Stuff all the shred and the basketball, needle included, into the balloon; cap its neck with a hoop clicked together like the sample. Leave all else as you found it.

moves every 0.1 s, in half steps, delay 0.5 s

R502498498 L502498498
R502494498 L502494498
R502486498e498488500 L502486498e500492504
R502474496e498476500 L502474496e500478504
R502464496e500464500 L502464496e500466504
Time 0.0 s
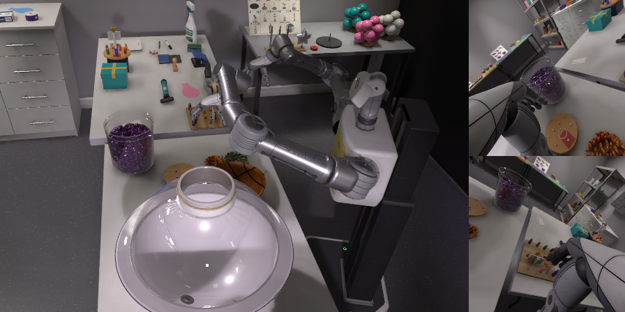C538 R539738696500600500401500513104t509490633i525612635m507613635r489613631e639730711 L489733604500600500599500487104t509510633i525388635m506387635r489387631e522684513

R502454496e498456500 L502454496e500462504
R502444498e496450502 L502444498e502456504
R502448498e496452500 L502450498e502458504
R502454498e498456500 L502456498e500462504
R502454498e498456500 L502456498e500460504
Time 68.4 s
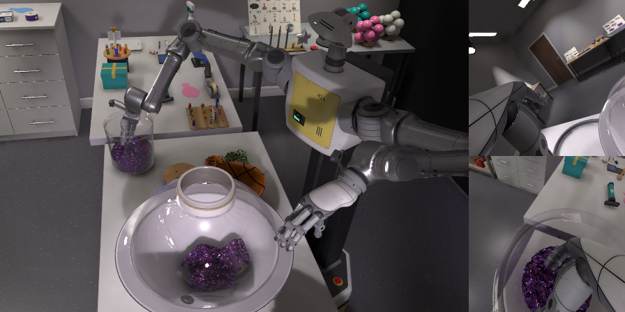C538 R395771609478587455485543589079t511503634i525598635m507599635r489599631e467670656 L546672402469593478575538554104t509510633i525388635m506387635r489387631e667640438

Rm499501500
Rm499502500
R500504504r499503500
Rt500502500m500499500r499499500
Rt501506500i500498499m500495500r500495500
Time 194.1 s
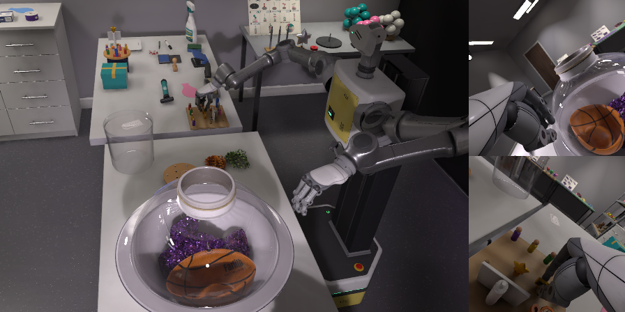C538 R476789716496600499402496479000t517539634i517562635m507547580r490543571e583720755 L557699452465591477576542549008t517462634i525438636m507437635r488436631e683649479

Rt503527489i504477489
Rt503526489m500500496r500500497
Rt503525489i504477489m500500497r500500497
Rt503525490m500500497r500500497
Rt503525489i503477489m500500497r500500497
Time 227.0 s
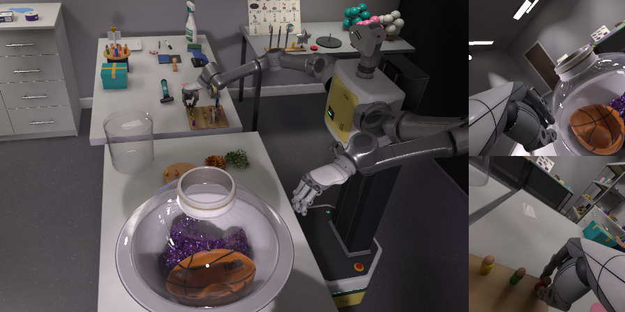C538 R457787723496600500400496505002t516536634i520561635m507548568r489546560e570726747 L557699452465591477576542549008t517462634i525438636m507437635r488436631e683649479

R508490388500480498500
R508496388500480500500
R508498388500478500500e465518469
R508498388500478500500
R510498388498478500500t506524491i502477489
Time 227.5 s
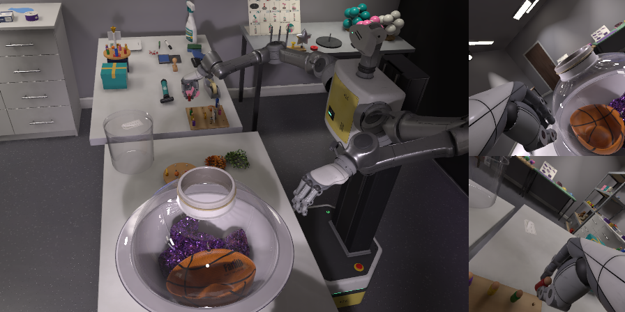C538 R458769711496600500400496497003t516536634i520561636m507548568r489547560e566720746 L557699451465591477576542549008t517462634i525438636m507437635r488436631e683649479

R510498388498478500500t506524491
R508498388498478500500t506524491
R508498388500478500500t507524491
R508498388500478500500t507524491
R508498388498478500500t507524491
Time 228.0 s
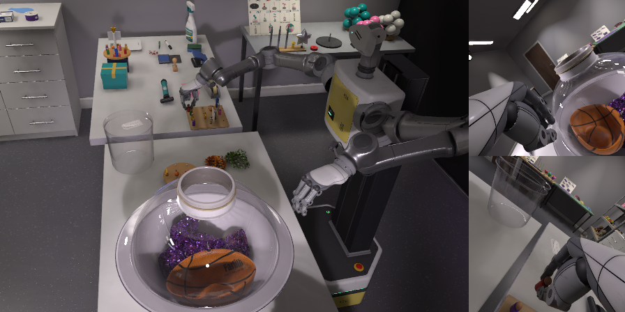C538 R459769681496600500402496478003t516536634i520561636m507548568r489547560e557725738 L557699451465591477576542549008t517462634i525438636m507437635r488436631e683649479

R508498388498478500500t507524491
R509498390500480500500t507524491
R510498388500480500500t507524491e460508432
R508498388498478502500t507524491i503478490e460504430
R507504392498478502500t507524491
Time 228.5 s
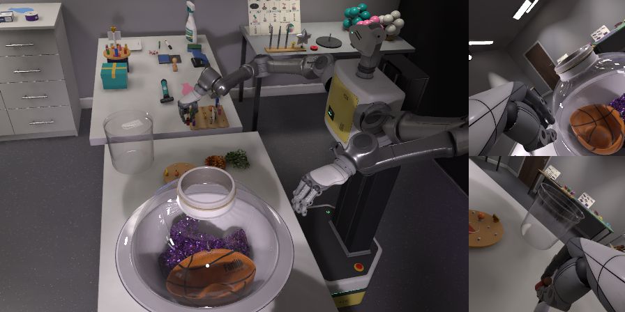C538 R461769651497600499409496459003t516536634i519561635m507548568r489547560e546731724 L557699451465591477576542549008t517462634i525438636m507437635r488436631e683649480

R508524404498482500500t507524491
R507546420498486500500t507524491
R504564448500490502500t507524491
R502568476500494502500t507524491
R502554496t507524491
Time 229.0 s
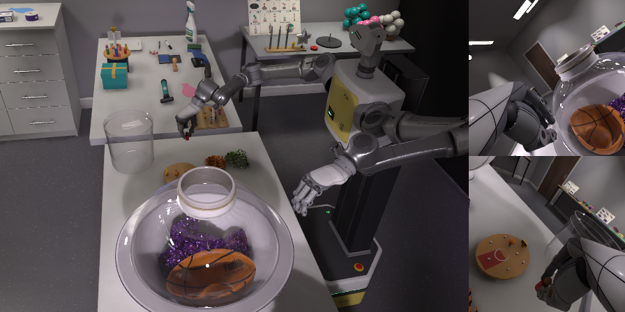C538 R462769622497600498418496442003t516536634i517562635m507548568r489547560e535733706 L557699451465591477576542549008t517462634i525438636m507437635r488436631e683649480

R504536502t507524491
R502514504t507524491
R502504502t507524491
Rt507524491
Rt507524491
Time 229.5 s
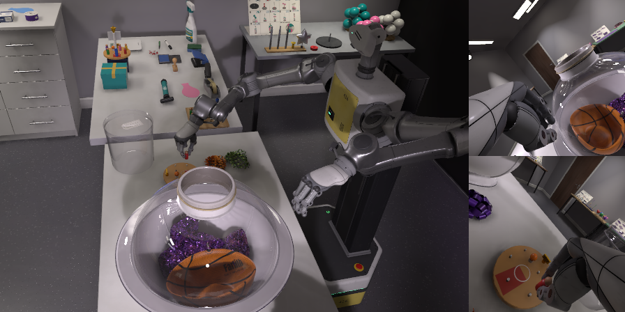C538 R463783606497600498425497434003t516536634i517562635m507548568r489547560e535741696 L557699451465591477576542549008t517462634i525438636m507437635r488436631e683649480

Rt507524491
Rt507524491
R502498504t507524491
R501498506t507524491
Rt508524491
Rt508524491
Rt508524491
Rt508524491
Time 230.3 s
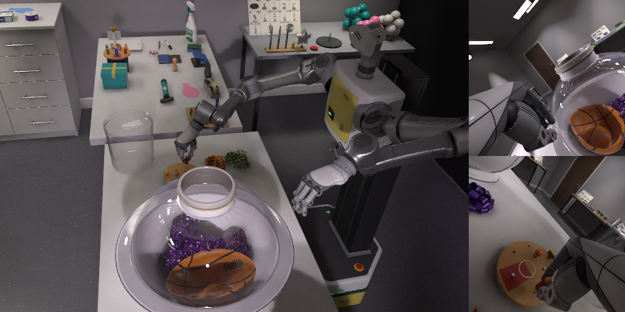C538 R463786606497600498425496434003t516536634i518562635m507548568r489547560e535742696 L557699451465591477576542549008t517462634i525438636m507437635r488436631e683649480

R500502502498500500500t508524491
R500508504494500497500t508524491
R500512504494500497500t508524491
R500510502t508524491
R500508502t508524491
R500510502t508524490
R502508502t508524490
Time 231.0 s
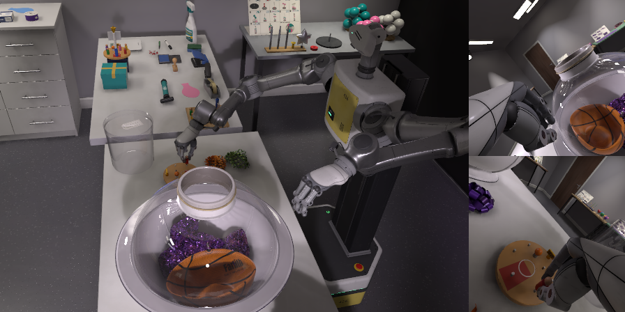C538 R463787607497600497425496435003t516536634i518562635m507548568r489547560e536743697 L557699451465591477576542549008t517462634i525438636m507437635r488436631e683649480

Rt508524491
Rt508524491
Rt507523491
Rt507523491
R502502502t508531487i506470485
